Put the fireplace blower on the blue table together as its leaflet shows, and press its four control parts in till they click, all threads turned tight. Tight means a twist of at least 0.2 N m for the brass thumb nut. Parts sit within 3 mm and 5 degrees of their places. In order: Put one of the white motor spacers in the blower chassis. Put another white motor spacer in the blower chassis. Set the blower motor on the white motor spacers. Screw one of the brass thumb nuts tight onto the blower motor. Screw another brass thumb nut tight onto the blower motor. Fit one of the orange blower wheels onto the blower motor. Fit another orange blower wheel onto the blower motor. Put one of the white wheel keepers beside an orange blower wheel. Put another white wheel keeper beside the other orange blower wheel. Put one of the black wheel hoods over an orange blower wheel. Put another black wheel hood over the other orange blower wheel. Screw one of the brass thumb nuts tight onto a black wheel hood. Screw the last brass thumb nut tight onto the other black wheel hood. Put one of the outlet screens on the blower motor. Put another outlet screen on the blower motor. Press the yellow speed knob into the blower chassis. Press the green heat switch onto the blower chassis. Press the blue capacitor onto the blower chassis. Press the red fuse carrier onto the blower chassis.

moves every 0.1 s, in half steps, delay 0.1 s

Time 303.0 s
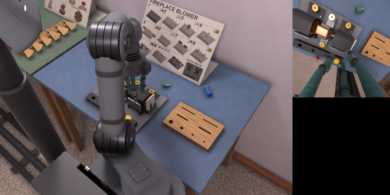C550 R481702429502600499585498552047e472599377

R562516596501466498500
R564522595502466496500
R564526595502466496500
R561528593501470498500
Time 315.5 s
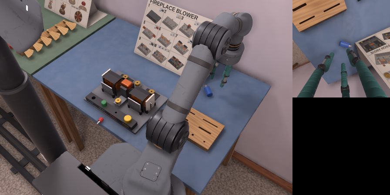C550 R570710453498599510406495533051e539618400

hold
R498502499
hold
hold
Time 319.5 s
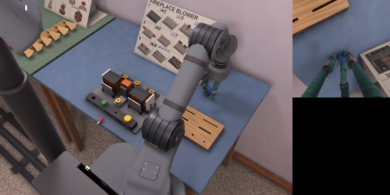C550 R562729452498600510406495533032e537623406

R413442496499476497500
R394444494500460496500
R390446493500446494500
R393448492500434489500
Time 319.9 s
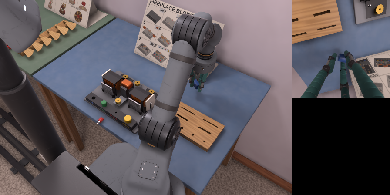C550 R543716451499599511401498510032e525612400

R392450493501426487500
R389450494503422484500
R389452494503418477500e413468454
R392454493502418468500
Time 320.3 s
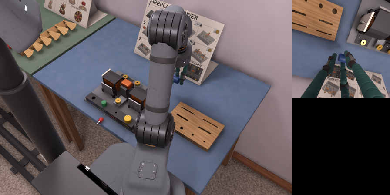C550 R520705449505599514411511456032e507603392

R392458493503422462500
R393464496503428458500
R396470495504434454500
R396478495505444448500
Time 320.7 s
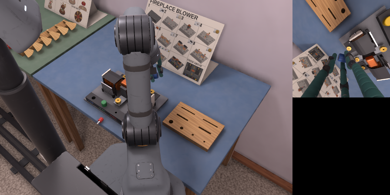C550 R497697447523594525456533416032e487598381

R396484495507452442500
R397488498509462439500
R397492498511472437500
R395496497516480437500
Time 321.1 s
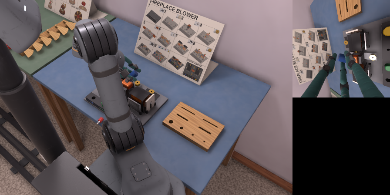C550 R474693446549577541504546411032e464598377

R393502496520484437500
R389508494523490440500
R386516493525496446500
R388530492524498454500
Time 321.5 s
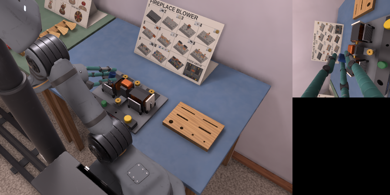C550 R451693445572541555534549420032e429613383

R395544490522498464500
R417564491518498473500
R442580493511500483500
R471572496506500492500
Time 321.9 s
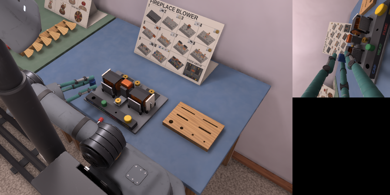C550 R429704444579513559546550427032e403644382

R492554499
R503530499
hold
hold
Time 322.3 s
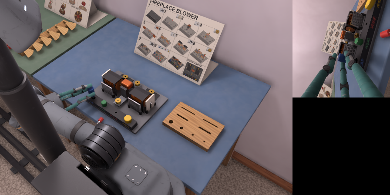C550 R427713443579510560548551428032e398659382

hold
hold
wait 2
R502500501501500498500
R504500502
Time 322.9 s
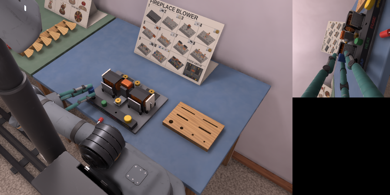C550 R427713443579511560547550428032e399659382

R504504500501500498500
R503508499
R500510500
R498510499
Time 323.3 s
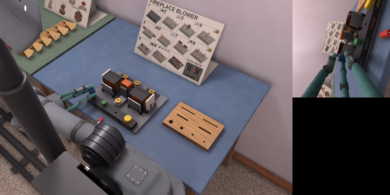C550 R427715443580509560548550428032e398660382

R500512500
R502512501
R502510501
R502508501
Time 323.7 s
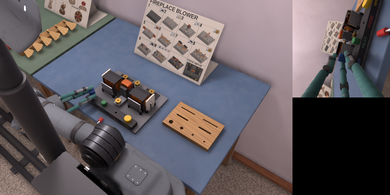C550 R427717443579509560548551428032e398663382

R502498501
hold
hold
hold
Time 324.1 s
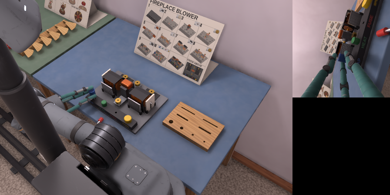C550 R427717444579510560548550428032e398662383

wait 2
R502502501
R502506501
R502510501
R502512501
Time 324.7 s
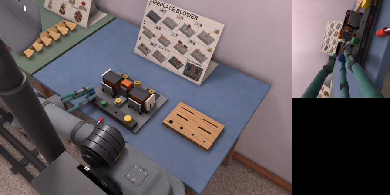C550 R427717444580510560548550428032e398663383

R502510501
R502512501
R502516501
R502518501
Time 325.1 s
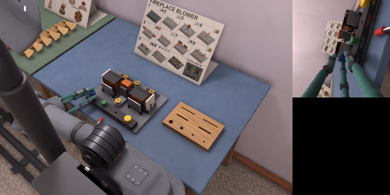C550 R427718443580509560548551429032e398665383

hold
hold
R502504501
R502500501
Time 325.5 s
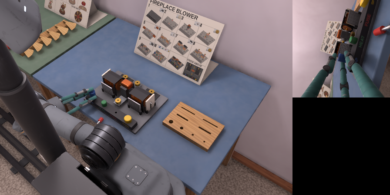C550 R427719443579508560548551429032e398666382

R502500501497500501500
R502498501498500499512
hold
R502498501
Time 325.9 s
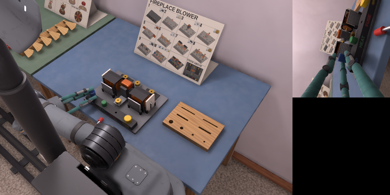C550 R427719444580509560548550428036e398665383

R500498500
hold
hold
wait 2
R493476495
